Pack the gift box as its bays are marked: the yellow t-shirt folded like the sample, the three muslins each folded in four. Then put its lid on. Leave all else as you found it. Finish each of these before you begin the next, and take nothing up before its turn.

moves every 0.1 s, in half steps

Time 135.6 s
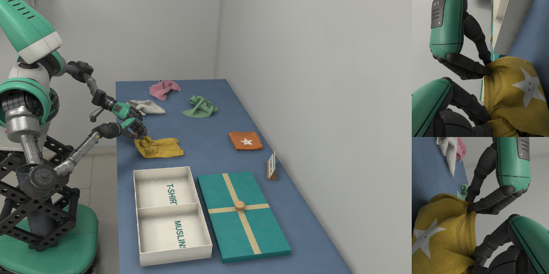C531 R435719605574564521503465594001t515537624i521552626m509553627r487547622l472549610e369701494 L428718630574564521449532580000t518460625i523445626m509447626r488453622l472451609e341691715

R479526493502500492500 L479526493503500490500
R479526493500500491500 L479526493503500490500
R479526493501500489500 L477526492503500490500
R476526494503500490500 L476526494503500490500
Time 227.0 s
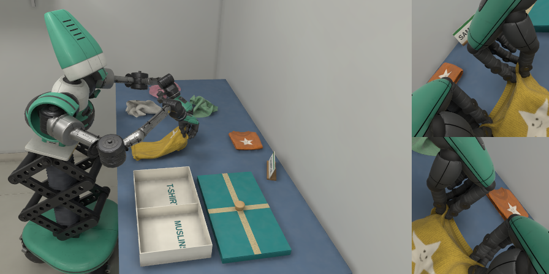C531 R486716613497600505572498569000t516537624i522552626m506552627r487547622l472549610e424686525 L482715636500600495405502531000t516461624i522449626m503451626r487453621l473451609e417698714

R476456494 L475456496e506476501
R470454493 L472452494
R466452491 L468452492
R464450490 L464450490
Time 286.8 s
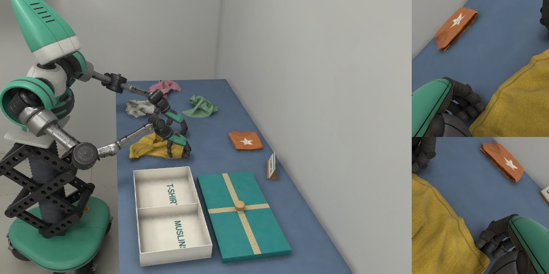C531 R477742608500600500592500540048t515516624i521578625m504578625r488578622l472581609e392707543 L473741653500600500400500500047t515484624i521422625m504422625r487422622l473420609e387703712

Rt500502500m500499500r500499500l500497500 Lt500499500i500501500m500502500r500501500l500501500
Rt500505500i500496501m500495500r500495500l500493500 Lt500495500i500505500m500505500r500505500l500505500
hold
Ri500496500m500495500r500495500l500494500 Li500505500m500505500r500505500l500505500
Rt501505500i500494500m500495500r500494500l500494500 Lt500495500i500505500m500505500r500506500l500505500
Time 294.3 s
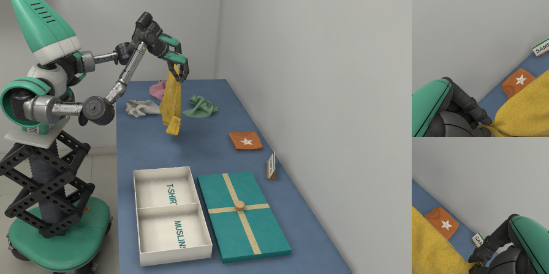C531 R478646608517599503593483534000t514538625i521550626m508550626r488547621l472549609e408660550 L468645656516599503402516494000t514462624i521447626m502450625r487453621l472451609e402658707

hold
hold
hold
hold
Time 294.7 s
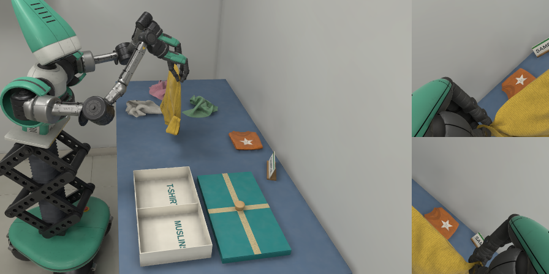C531 R478646608516599503593483534000t514538625i521550626m508550626r488547621l472549609e408660550 L468645656516599503402516494000t514462624i521447626m502450625r487453621l472451609e402658707

hold
hold
hold
hold
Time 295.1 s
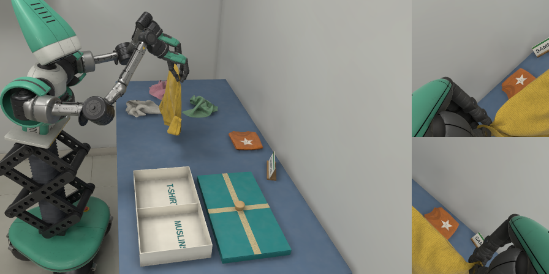C531 R478646608517599503593483534000t514538625i521550626m508550626r488547621l472549609e408660550 L468645656516599503402516494000t514462624i521447626m502450625r487453621l472451609e402658707

hold
hold
hold
hold
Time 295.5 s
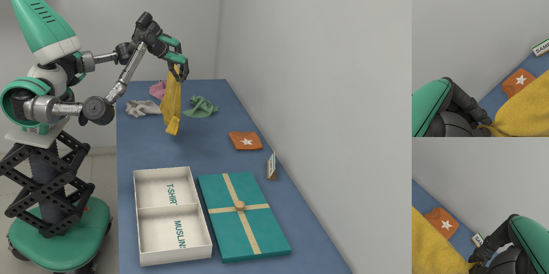C531 R478646608517599503593483534000t514538625i521550626m508550626r488547621l472549609e408660550 L468645656516599503402516494000t514462624i521447626m502450625r487453621l472451609e402658707

hold
hold
hold
hold
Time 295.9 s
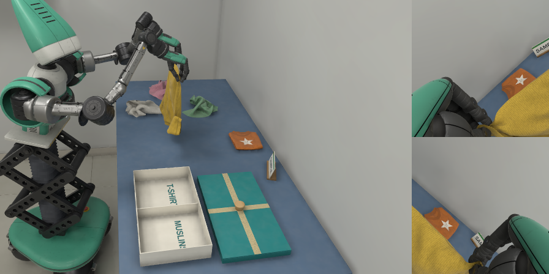C531 R478646608516599503593483534000t514538625i521550626m508550626r488547621l472549609e408660550 L468645656516599503402516494000t514462624i521447626m502450625r487453621l472451609e402658707

hold
hold
hold
hold
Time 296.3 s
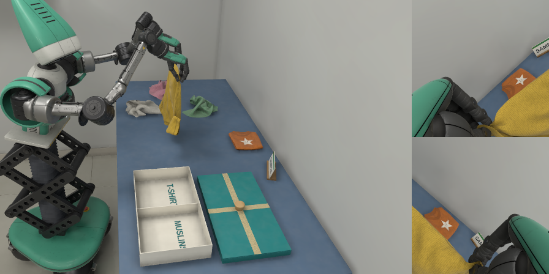C531 R478646608516599503593483534000t514538625i521550626m508550626r488547621l472549609e408660550 L468645656516599503402516494000t514462624i521447626m502450625r487453621l472451609e402658707

hold
hold
hold
hold
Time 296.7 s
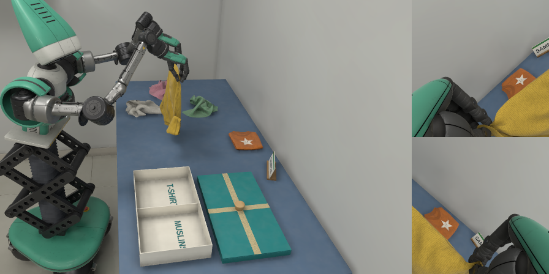C531 R478646608516599503593483534000t514538625i521550626m508550626r488547621l472549609e408660550 L468645656516599503402516494000t514462624i521447626m502450625r487453621l472451609e402658707

hold
hold
hold
R523500508503502490500 L523500508503500490500
R547500514504502480500 L546500515504498480500
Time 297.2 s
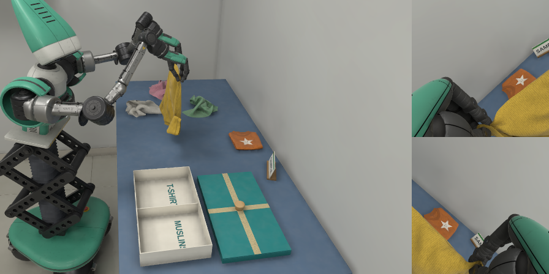C531 R479646608519598504592481533000t514538625i521550626m508550626r488547621l472549609e408660551 L469645656518598504402519494000t514462624i521447626m502450625r487453621l472451609e402659707

R561502517506502476500 L560502523504498475500
R561502517507502474500 L560500523504498475500
R561500517507502474500 L559500520505498473500
R559500518507502474500 L559500520505498473500
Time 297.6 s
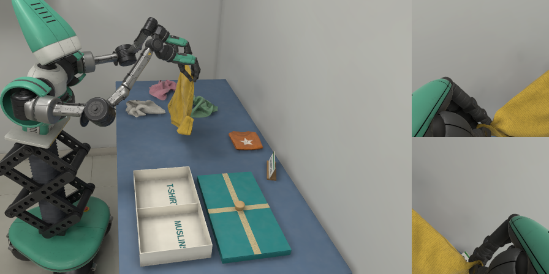C531 R491646612533594507589467531000t514538625i521550626m508550626r488547621l472549609e408662553 L481645660532594507406533493000t514461624i521447626m502450625r487453621l472451609e402662709

R560500516507504474500 L559502520505498473500
R560502516507504474500 L559504520504498475500
R555506516504502475500 L554508517503498477500
R550510513504500480500 L550510513502498479500e497512505
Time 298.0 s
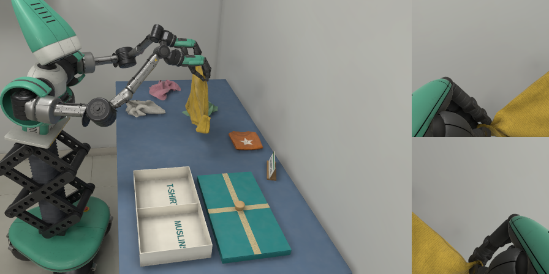C531 R505647616550586510582449528000t514538625i521550626m508550626r488547621l472549609e408665556 L495646665550586511414551493000t514461624i521447626m502450625r487453621l472451609e401665710

R547514509504500480500 L546512511504500480500
R547514509504500480500 L547512509504500480500
R547514509504500480500 L547514509503500481500
R549512510505500482500 L547516509503500481500
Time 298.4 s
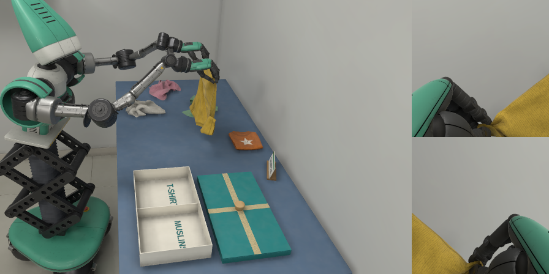C531 R515649618561578513574438526000t514538625i521550626m508550626r488547621l472549609e409667560 L505648667561578513421562494000t514461624i521447626m502450625r487453621l472451609e401668710

R549514510505500482500 L547514509503500481500
R544514510503500481500 L544514510505500482500
R524518506502500488500 L524518506502500488500
R503520499 L502520501
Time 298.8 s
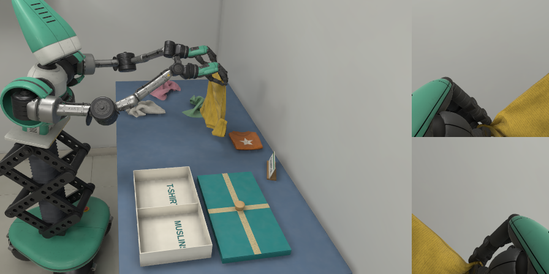C531 R524652619569571514567430525000t514538625i521550626m508550626r488547621l472549609e409668564 L514651669568571515428570496000t514461624i521447626m502450625r487453621l472451609e402671708

R488522496 L489522499
R486522497e498522478 L488520498
R488524496 L488524498
R488524498 L486526497
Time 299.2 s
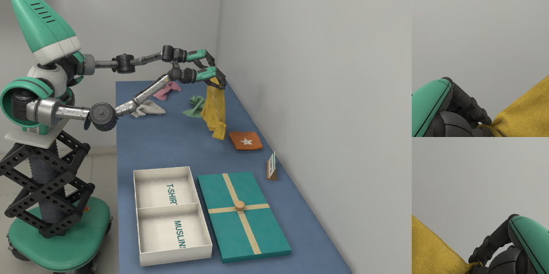C531 R522657619570570515566429525000t514538625i521550626m508550626r488547621l472549609e408672561 L512656668570570514429571496000t514461624i521447626m502450625r487453621l472451609e400674710

R478532495 L478532495
R465536493 L465536493e481516524
R458540489 L457538491e479516527
R456540490 L455540492
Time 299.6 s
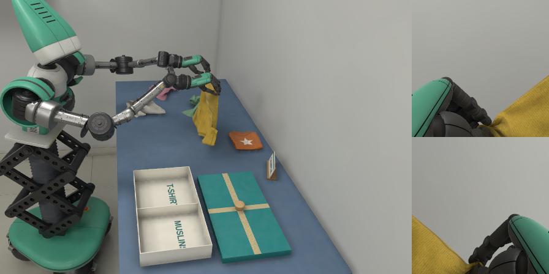C531 R516664618570570515566429524000t514538625i521550626m508550626r488547621l472549609e406681554 L506663667570570514430571496000t514461624i521447626m502450625r487453621l472451609e397678715

R457542491500500500500 L457542491
R459540492 L459540492
R459540492 L459540492
R457542491 L457542491
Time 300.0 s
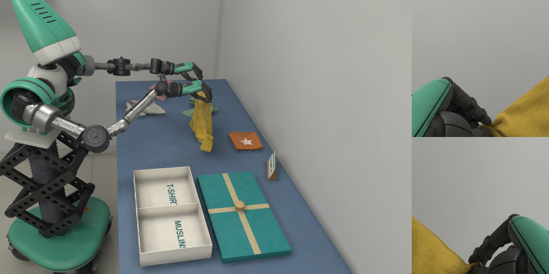C531 R508672616570570515566429524000t514538625i521550626m508550626r488547621l472549609e403691548 L497672665570570514429571496000t514461624i521447626m502450625r487453621l472451609e392682719

R457542491 L457540491
R457542491 L457540491
R457542491499500502500e475530471 L457540491
R459540492e477524472 L457540491501500503500
